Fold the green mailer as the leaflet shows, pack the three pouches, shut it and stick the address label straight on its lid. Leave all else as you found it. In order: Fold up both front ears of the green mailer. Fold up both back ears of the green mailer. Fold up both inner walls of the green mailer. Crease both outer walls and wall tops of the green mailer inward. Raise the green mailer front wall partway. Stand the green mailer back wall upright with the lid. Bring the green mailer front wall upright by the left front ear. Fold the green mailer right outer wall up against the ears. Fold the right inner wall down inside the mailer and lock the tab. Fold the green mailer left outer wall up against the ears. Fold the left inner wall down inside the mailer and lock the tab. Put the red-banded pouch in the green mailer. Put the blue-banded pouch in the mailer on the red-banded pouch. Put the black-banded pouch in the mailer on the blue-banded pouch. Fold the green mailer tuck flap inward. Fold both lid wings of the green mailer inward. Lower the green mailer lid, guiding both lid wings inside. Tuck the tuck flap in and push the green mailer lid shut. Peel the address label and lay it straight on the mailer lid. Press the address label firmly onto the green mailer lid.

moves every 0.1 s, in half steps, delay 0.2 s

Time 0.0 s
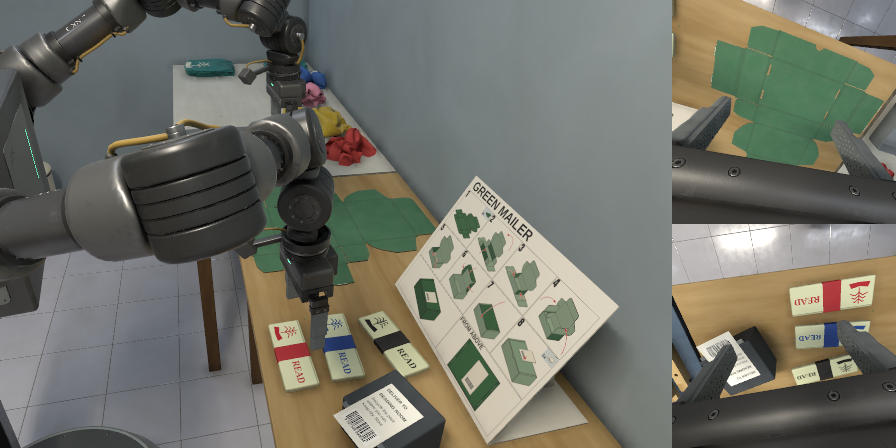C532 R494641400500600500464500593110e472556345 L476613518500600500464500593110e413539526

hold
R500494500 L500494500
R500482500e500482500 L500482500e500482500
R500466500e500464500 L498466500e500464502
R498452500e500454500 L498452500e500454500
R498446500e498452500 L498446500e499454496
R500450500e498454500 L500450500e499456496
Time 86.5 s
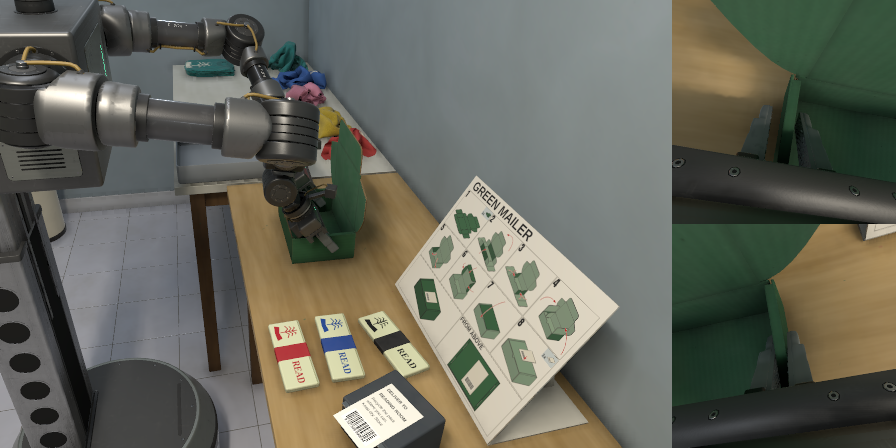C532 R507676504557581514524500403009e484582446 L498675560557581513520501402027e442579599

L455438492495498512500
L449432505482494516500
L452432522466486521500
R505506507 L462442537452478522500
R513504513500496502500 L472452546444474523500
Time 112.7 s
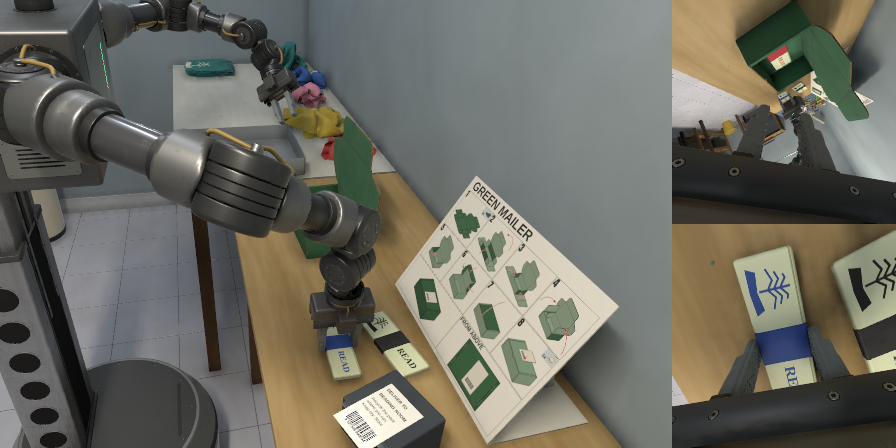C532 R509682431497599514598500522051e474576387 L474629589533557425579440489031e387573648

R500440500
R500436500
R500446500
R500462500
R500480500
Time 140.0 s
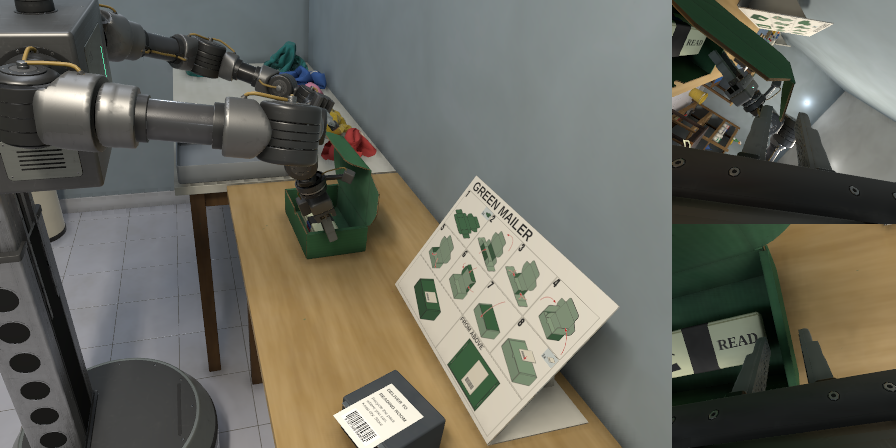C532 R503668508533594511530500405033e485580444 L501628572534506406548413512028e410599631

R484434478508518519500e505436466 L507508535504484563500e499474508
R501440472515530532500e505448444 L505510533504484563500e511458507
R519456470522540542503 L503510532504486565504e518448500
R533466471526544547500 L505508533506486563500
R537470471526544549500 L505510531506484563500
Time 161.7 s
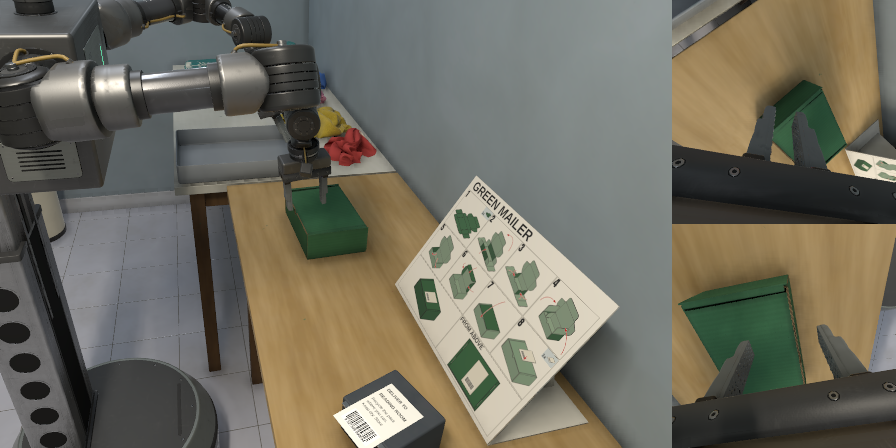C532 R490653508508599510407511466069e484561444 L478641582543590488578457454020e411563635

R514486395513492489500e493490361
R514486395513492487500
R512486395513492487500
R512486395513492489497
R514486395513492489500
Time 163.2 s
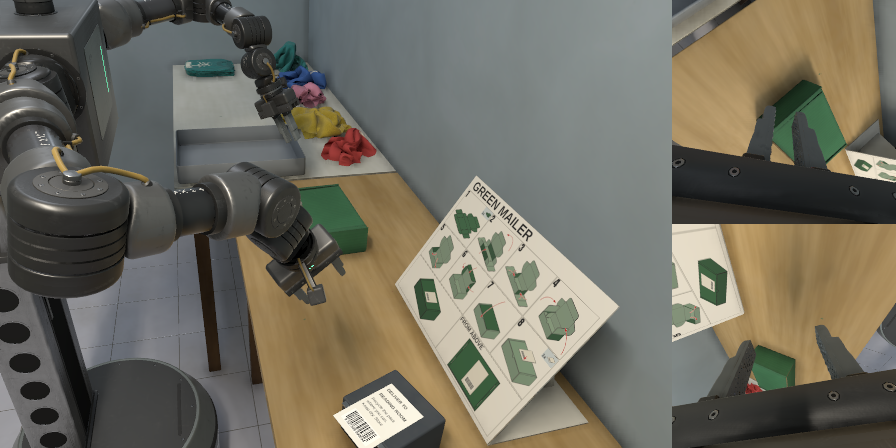C532 R502645422532581550427554459063e435571348 L478641581543590488578457454020e411563635

R516512395511492487500
R516510395511492487500
R514510397513492487500
R514510395513494487500
R514510395513494489500
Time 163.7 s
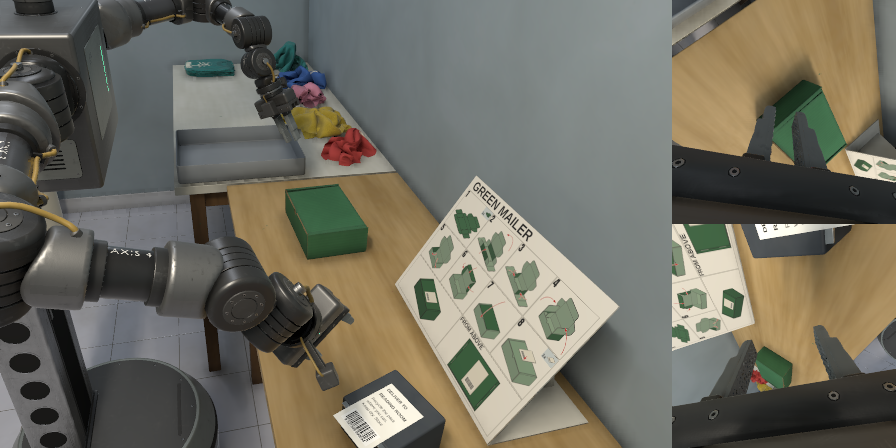C532 R506648394536570562437567461063e422574342 L478641581543590488578457454020e411563635

R516508395513492489500
R515510399513492487497
R516512417511494489500
R514514439507496493500
R513514449507496493500
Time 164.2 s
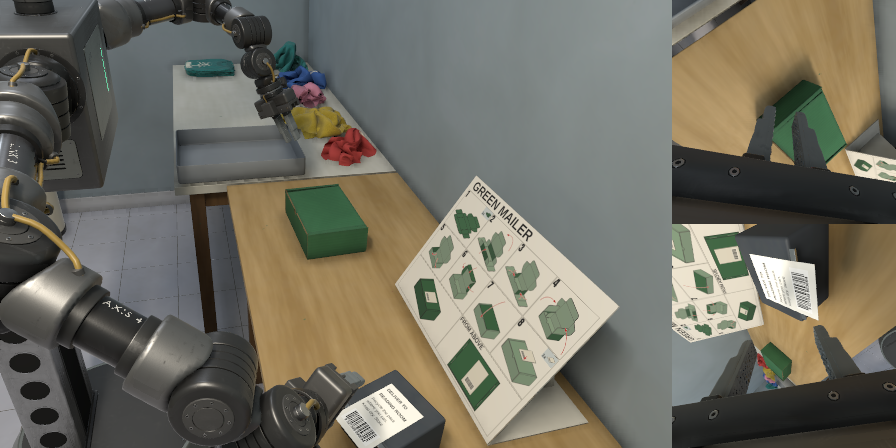C532 R510651367539558572447578466061e426576344 L478641581543590488578457454020e411563635

R513520471
R512532501502498498500
R513526513
hold
hold
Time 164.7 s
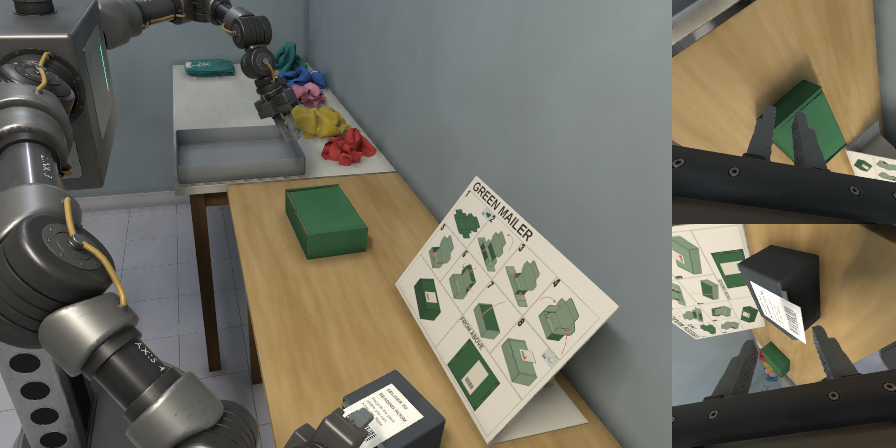C532 R513657362538554575451581467060e433584348 L478641581543590489578457454020e411563635

hold
R503506508
R510516519
R515522530
R517524534
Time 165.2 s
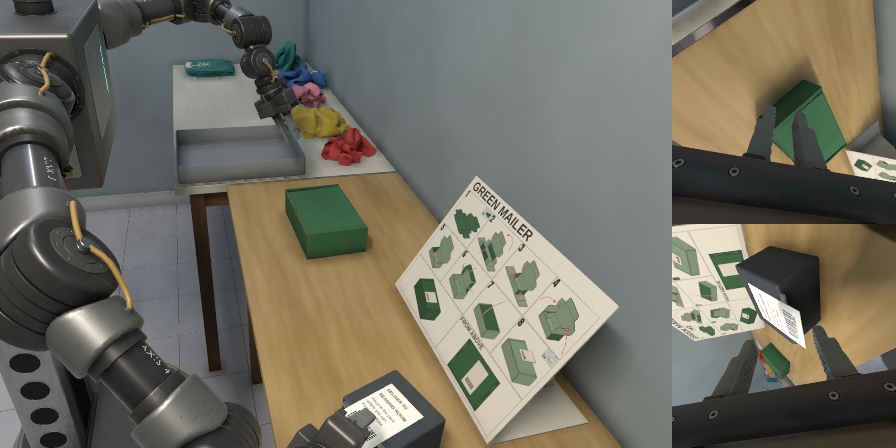C532 R514659364539554575451581467060e434585349 L478641581543590488578457454020e411563635

R515522532
R510516525500500500460
R505508514500500500460
R500500502500500500460
hold
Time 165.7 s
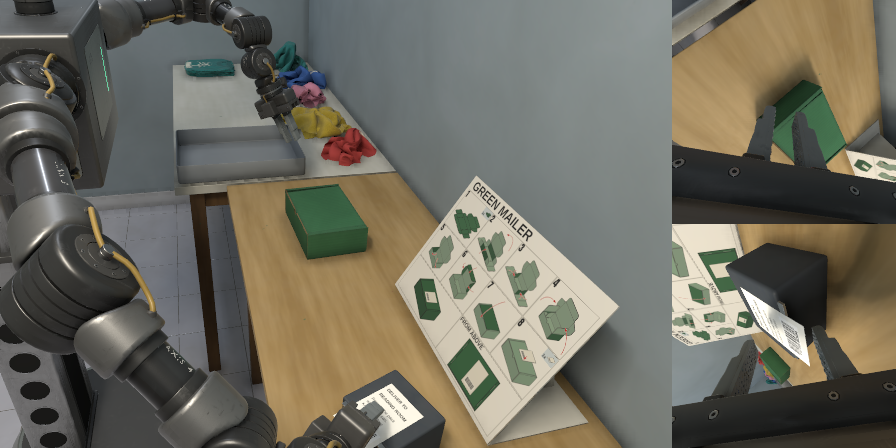C532 R518664371538554575451581467059e437588351 L478641581543590488578457454020e411563635

R498498498500500500460
R498498500500500500470
R498498500
hold
hold
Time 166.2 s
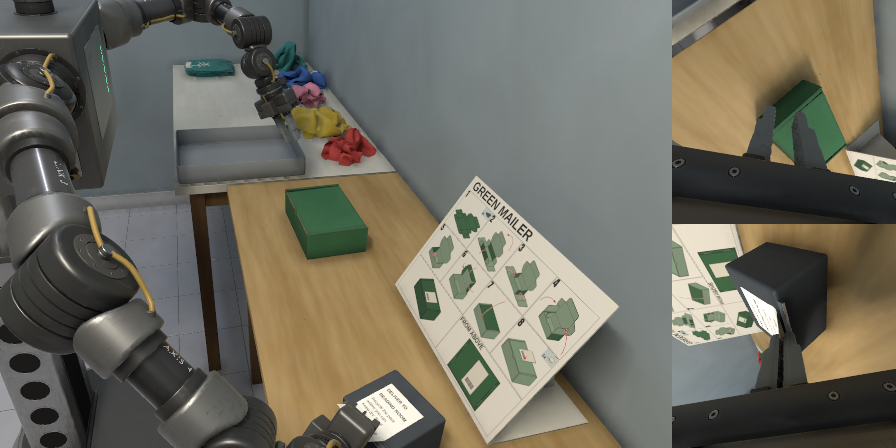C532 R517663370539554575451581467000e437588351 L478641581543590488578457454020e411563635

hold
R500484500
R502466500
R504454502
R506448505
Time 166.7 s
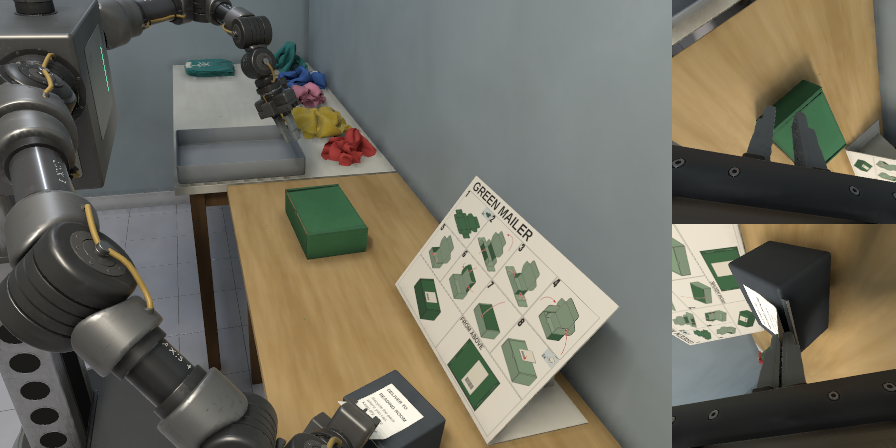C532 R518660371538554575451581467000e436585350 L478641581543590488578457454020e411563635

R509448509
R511450509
R511452509
R511450507
R508454505
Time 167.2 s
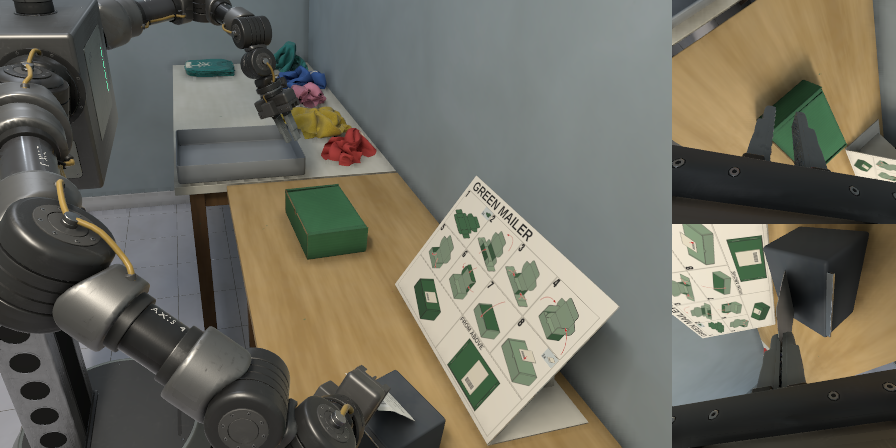C532 R520646372539554575451581467000e434577347 L478641581543590488578457454020e411563635

R506462505
R502478502
hold
hold
hold
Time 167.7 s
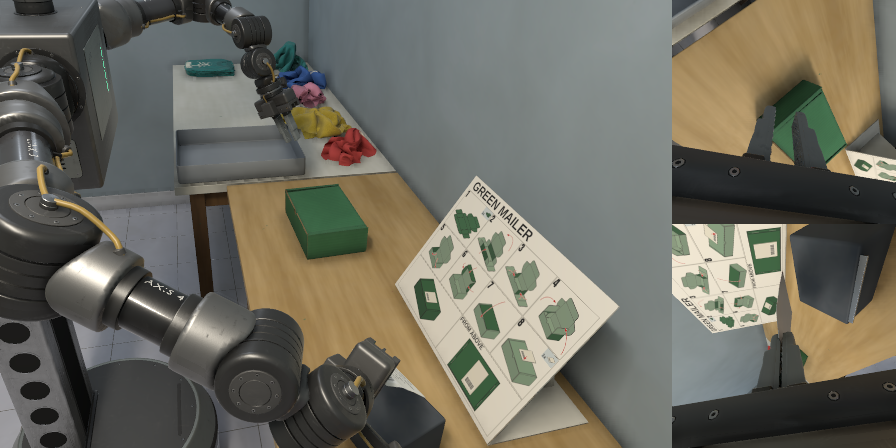C532 R521638373539554575451581467000e433574347 L478641581543590488578457454020e411563635

hold
R494498520500502500500
R486498541
R478498564500504498500
R472500582500506498500
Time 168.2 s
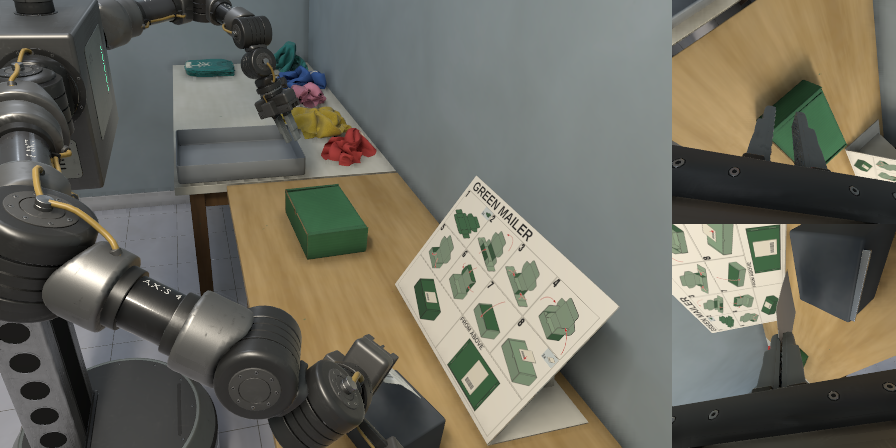C532 R520638377539554575451581468000e431574346 L478641581543590488578457454020e411563635

R467500595500506500500
R467500601502504500500
R466500603502504500500
R466500601500506500500
R466500601500506500500
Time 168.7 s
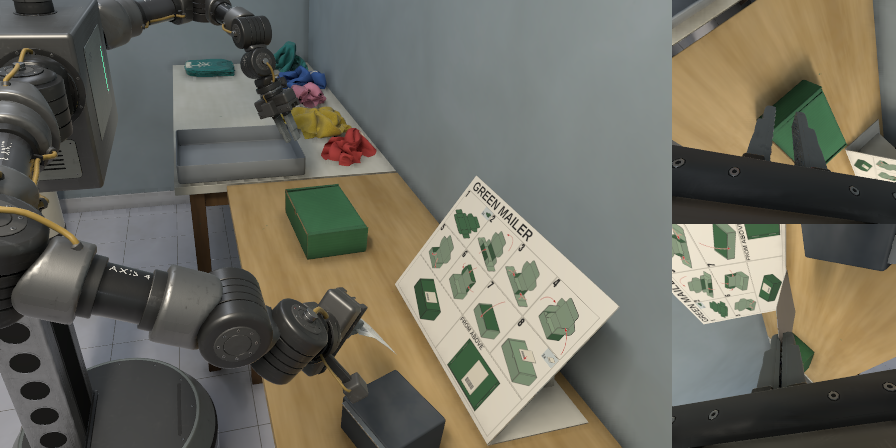C532 R512639402543553573449581470000e422574342 L478641581543590488578457454020e411563635

R464500603500506500500
R464500603500504500500
R466500603500504498500
R468500602502506500500e545502516
R470502604502506500500e558504525
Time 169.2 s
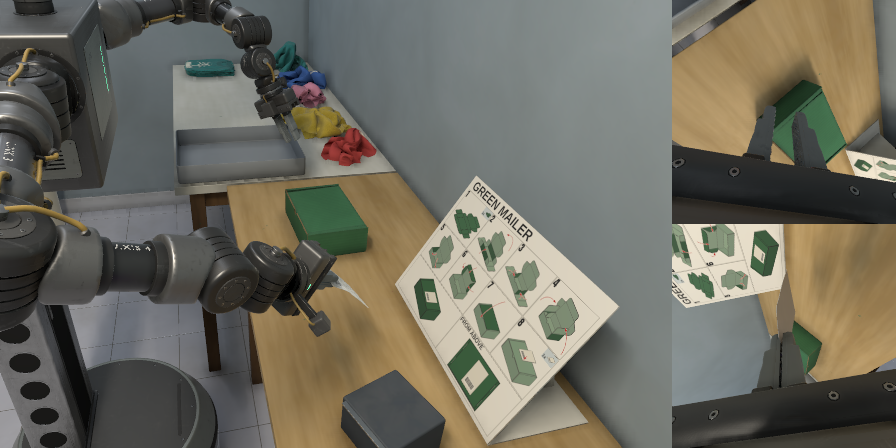C532 R503639430547554570448581473000e426575344 L478641581543590488578457454020e411563635

R476502604500504498500e571504535
R480506607500504500500 L500500498500498500505
R490506606500506500500 L507502491493490505500
R498510608500506500500 L514508479485482513516
R506510607500506500500 L525514464476472522500
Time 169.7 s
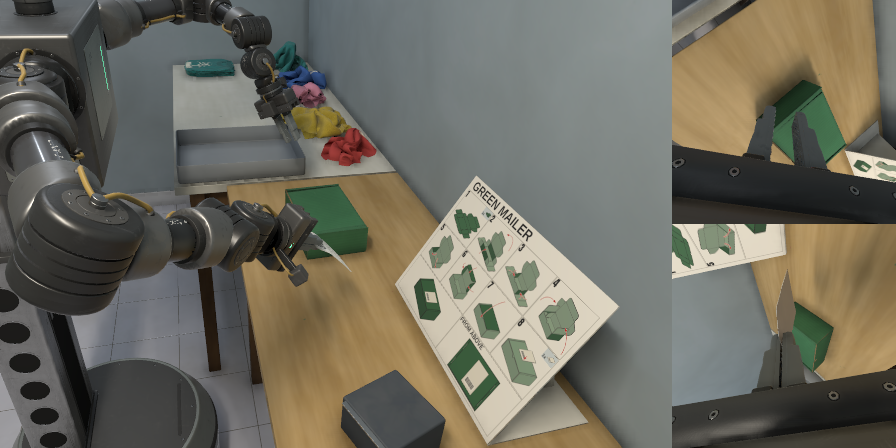C532 R497640459551553568447581476000e446577355 L478642580542590488580457458020e412563634

R508510605500506500500 L533518451467462529514
R508510607500506500500e585520600 L538518441461454533500
R508510607500506500500e579516606 L540518439459452534511
R508510605e568512611 L538516441461454533500
R506510605500504498500e560510614 L535514447465458529505
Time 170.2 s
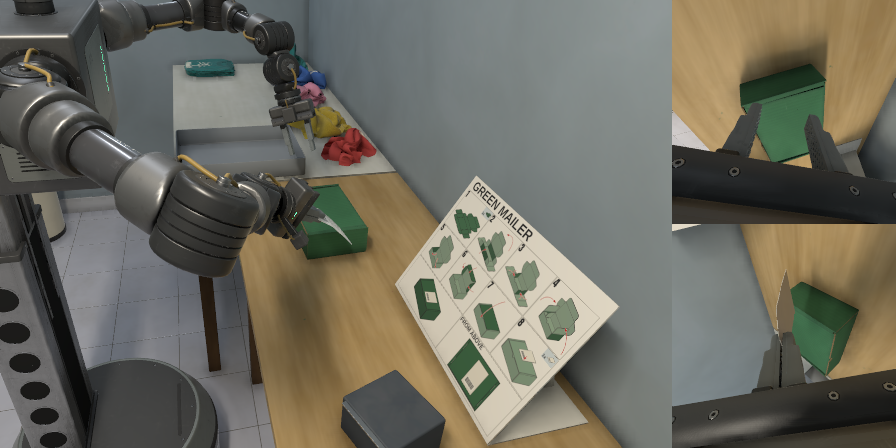C532 R499642488554553565446581479000e470583380 L487646567524593471597475501059e424568625

R508508607500506498500 L528510458472466523500
R506510607500506500500 L519508470480476516500
R507510603500506500500 L509504485489488507500
R505508595500506500500e522506609
R503506573e512502585 L500498500
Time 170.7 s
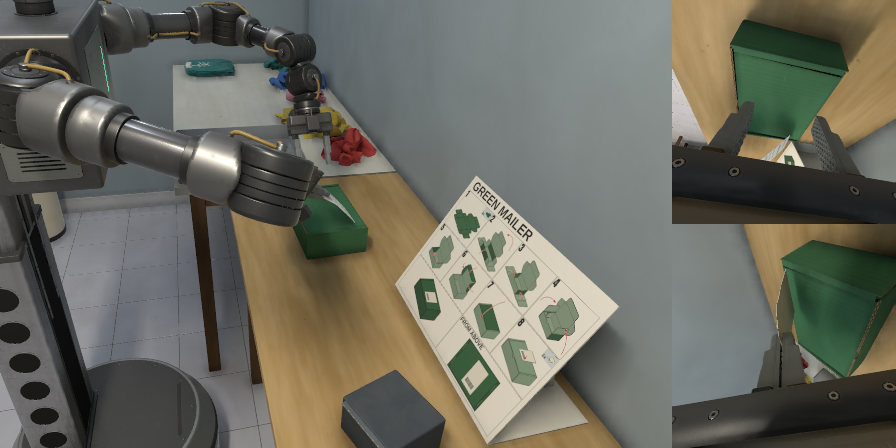C532 R501646517558553562445582482000e482586412 L494649557517588456595498531064e430575618

R501502550500502500500
R502500524
hold
hold
hold
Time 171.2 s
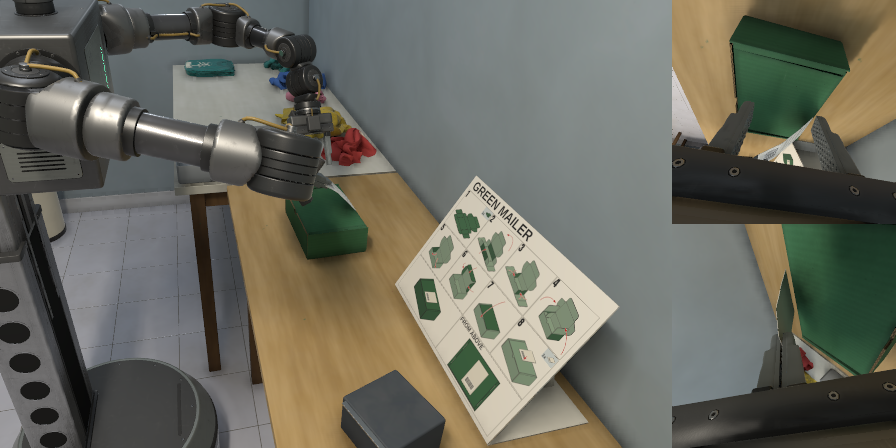C532 R501646529559553561445582483000e484586426 L494649557517588456595497531064e430575618

hold
hold
R500500500
L498498500
hold
hold
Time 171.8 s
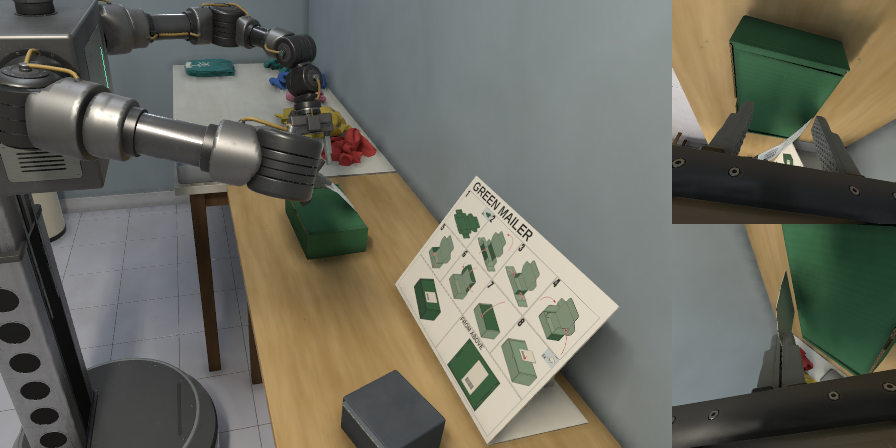C532 R501646529559553561445582483000e484586425 L494649557517588456595497531064e430575619

hold
R496512500
R490524497 L500500500
R486530495500502500500
R482532494
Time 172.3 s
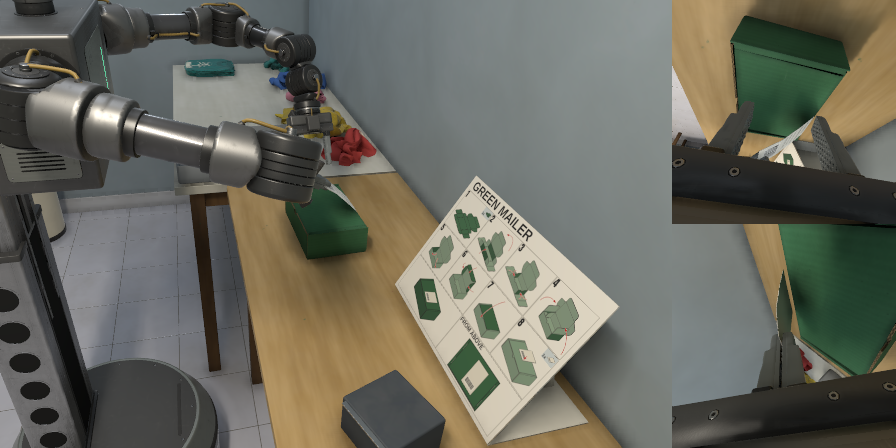C532 R500649528559553561445582483000e484588425 L494649557517588456595497531064e429575619

R480532496
R480534494e496518504
R482534494
R484534495
R488532495
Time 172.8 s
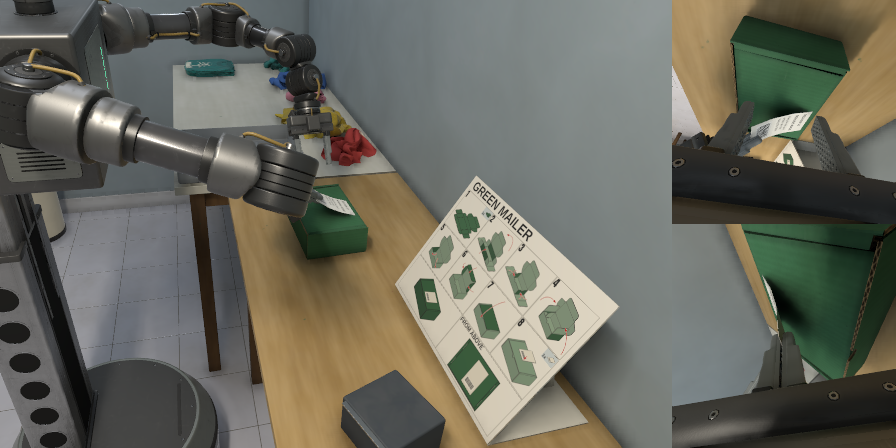C532 R496658527559553561445582483000e483594426 L494649557517588456595497531064e429575619

R492526497
R494516499
R496506500
hold
hold
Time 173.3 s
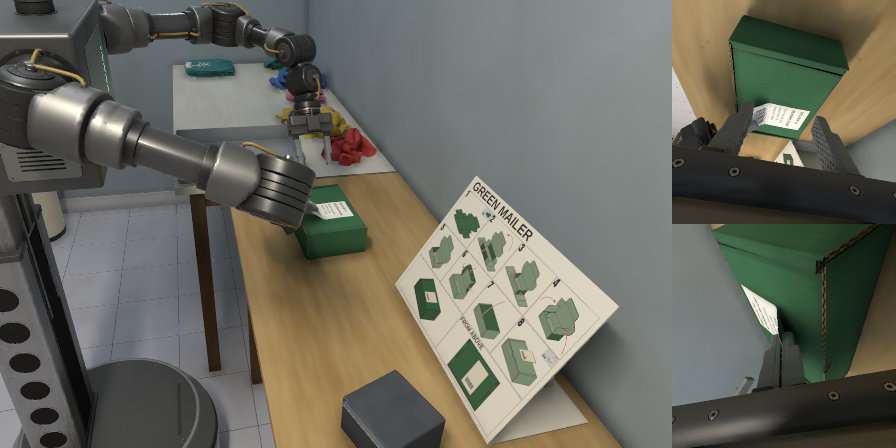C532 R494664526560553561445582483000e481599427 L494649557517588456595497531064e429575619

R500498500500500500516
hold
R500496500
R500496500
R500496500
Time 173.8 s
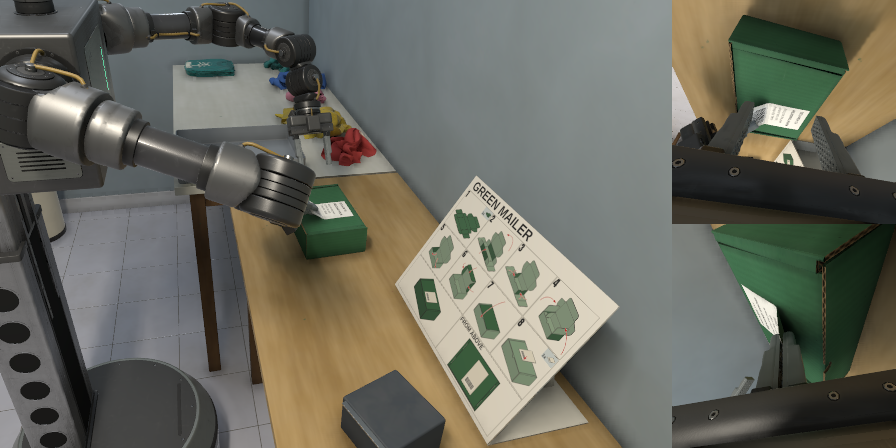C532 R494663526560553561445582483015e482598427 L494649557517588456595497531064e429575619

R498496500
R484496497
R473498489
R468498479e501498494
R475496468e500496480 L500500498
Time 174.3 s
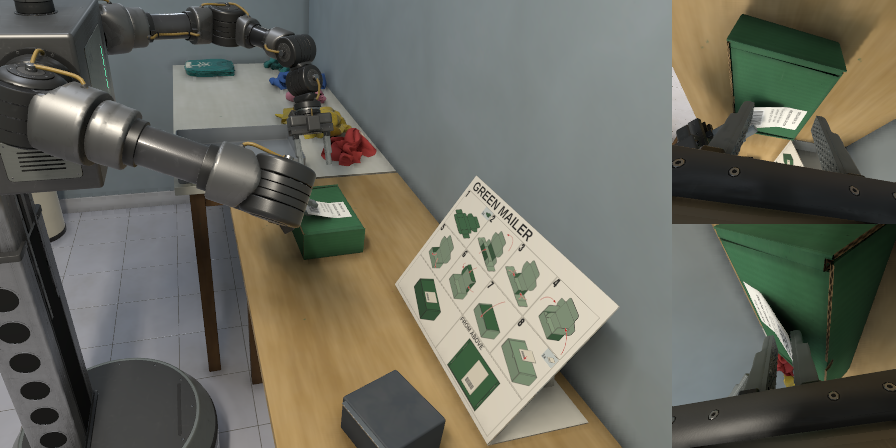C532 R491663525560553561445582483016e481599426 L494649557517588456595497531064e429575619

R505494446500500502500e492502435 L503502486
R537496427500500504500e489492407 L509506469
R557496429500500504500e493470419 L515512445
R563496448499500506500 L521516430
R560500479 L525520422
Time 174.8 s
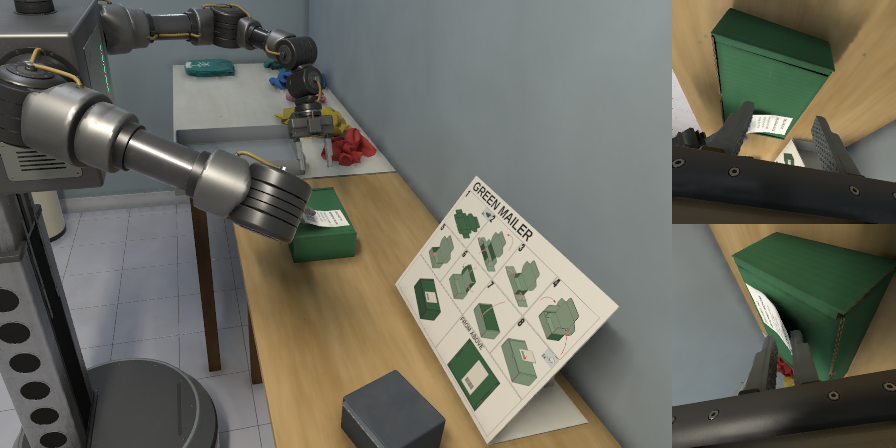C532 R495661511558554560443580483016e480596411 L495650551517588456595497531064e433576615

R550506505498500504500 L525520420
R529514509498500502500 L523518422
R512518503 L521516428500500500500
R500514500 L516512441
L512508459e517498463
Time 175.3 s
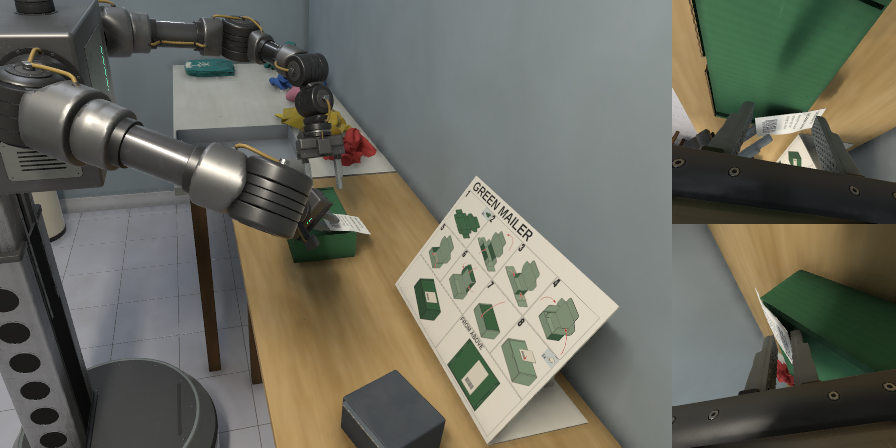C532 R506663509557556560441579482016e480593409 L502655530517588456595498531064e443581598

L508506481e510496481
hold
hold
hold
L497498514500500500496
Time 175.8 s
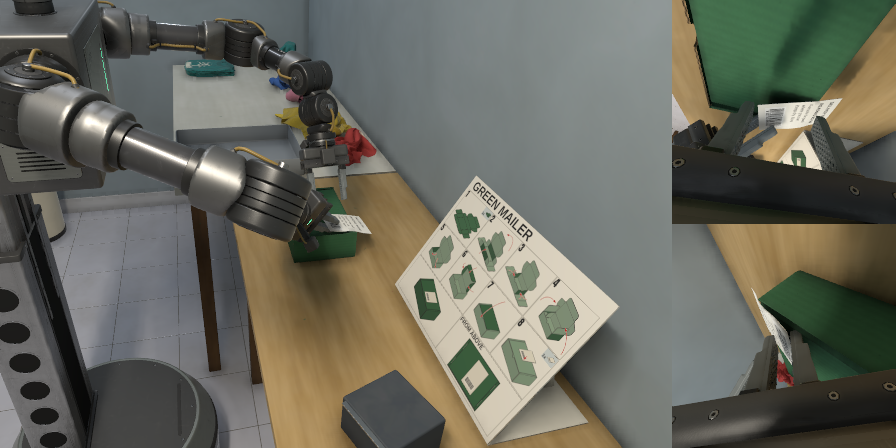C532 R506664509557556560441579483015e480593409 L503656524517588456595497531064e445581592

L491498531500502500485
L483502551500504500500
L474508562500506500488
L463520569500506502500
R500508498498500500485 L458530566500506502493
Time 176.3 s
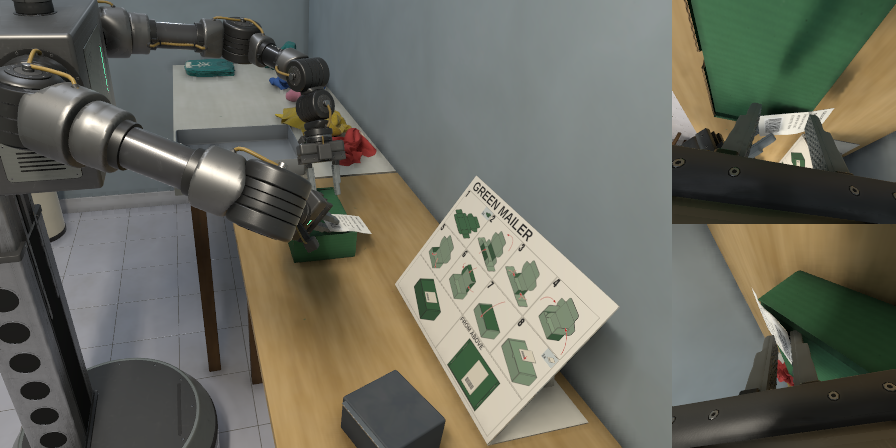C532 R506664509557556560441579483015e480593409 L500657534516588456596497529037e441581601

R500504498 L461534555
R500500500 L468534541500502500500
R498498500 L482528522500502500500
R496500500 L495524510
R498496500 L500514500
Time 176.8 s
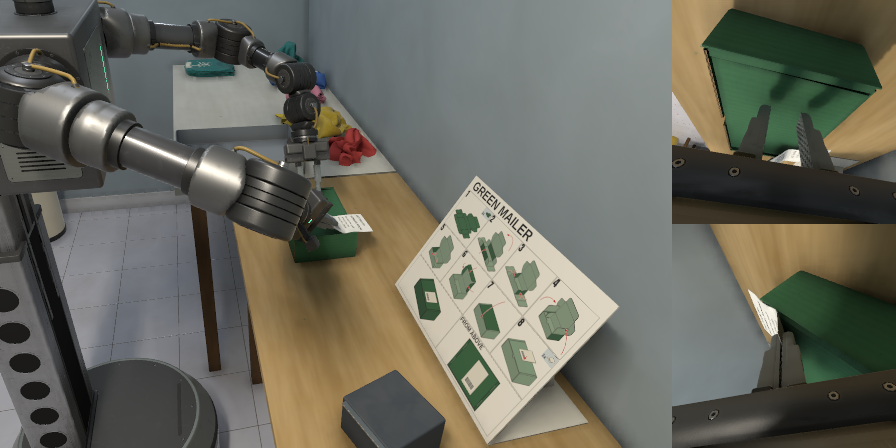C532 R506663509558556560442579482000e480593409 L491665547514588455597498525030e433586613

R500494500500500502500
R502492500
R504490500
R510482503e506478503
R518472504e508468505
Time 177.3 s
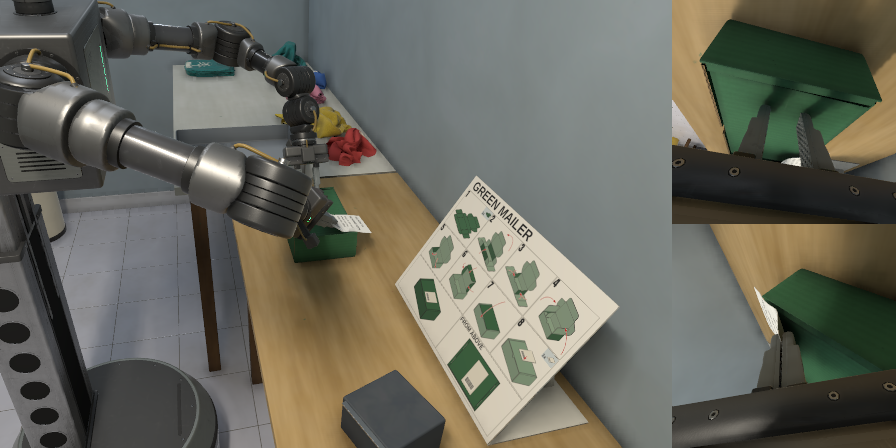C532 R506661509557556560441579482000e481591409 L491666547514588455597497525030e433586613

R522464506
R526458506
R522456506
R516456503
R510458501
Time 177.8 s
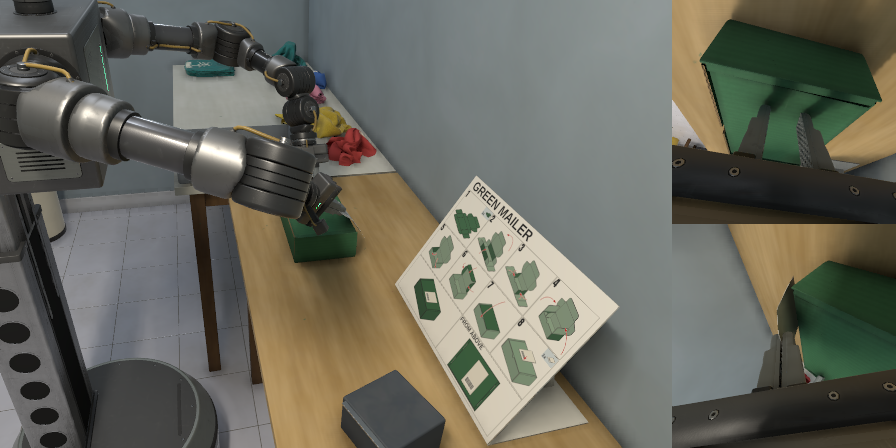C532 R511651511557556560441579482000e482583410 L491666547514588455597497525030e433586613

R504462500e502468500
R502476500e502478500
Re502490498
hold
R500502500
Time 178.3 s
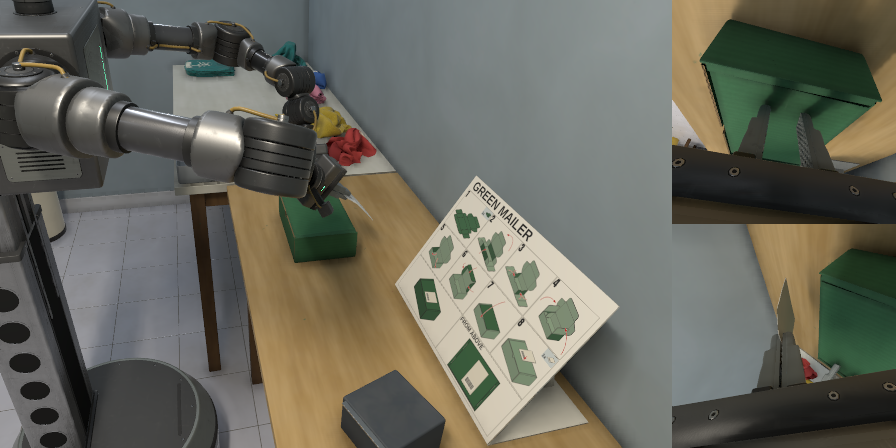C532 R512644511557556560441579482000e483576409 L491666547514588455597497525030e433586613

R498502502
R491502511500502498500
R482502524498506498500
R468504539496512496500
R459504548495516493500e513504594
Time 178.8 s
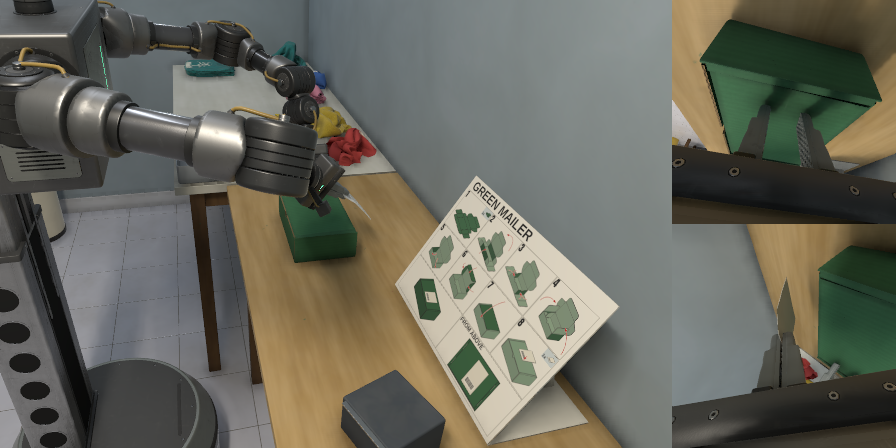C532 R510644513559556559441579483000e484577413 L491666547514588455597497525030e433586613

R451508548495516493500e508510605
R450510540495514493500
R456514522
R467514505
R484510497500502500500
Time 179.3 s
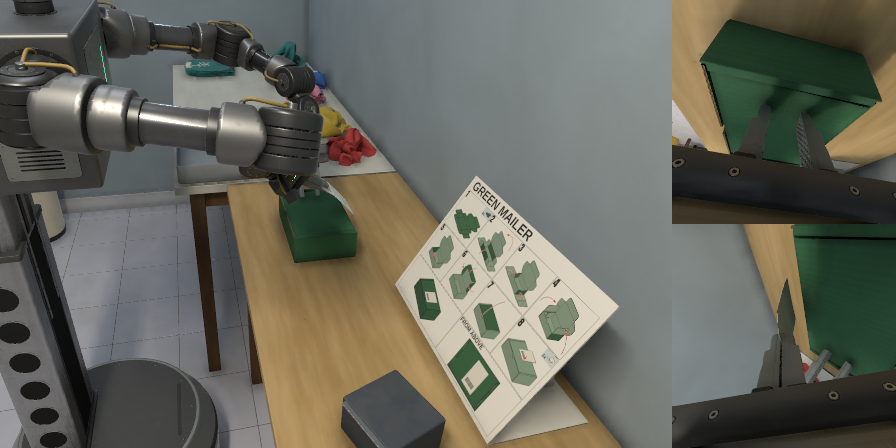C532 R497646524568555549444582486000e485582436 L491666547514588455597497525030e433586613

hold
hold
hold
hold
hold
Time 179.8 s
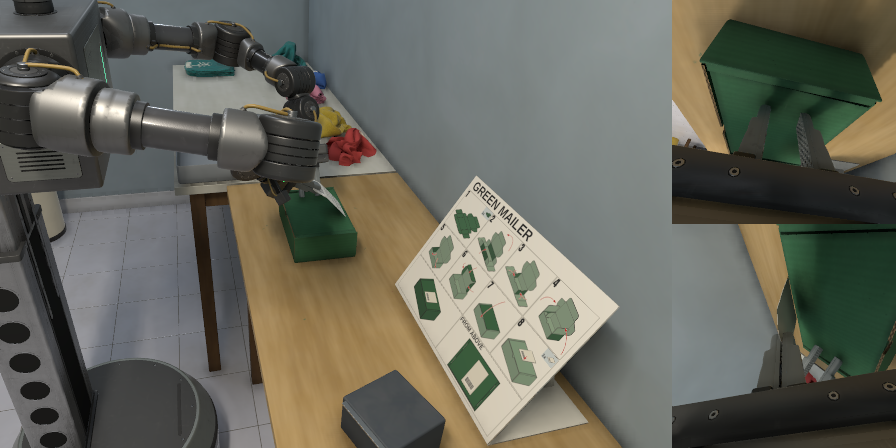C532 R495647523568555549444582487000e485585437 L491666547514588455597497525030e433586613

R502504500
hold
hold
hold
R496512498
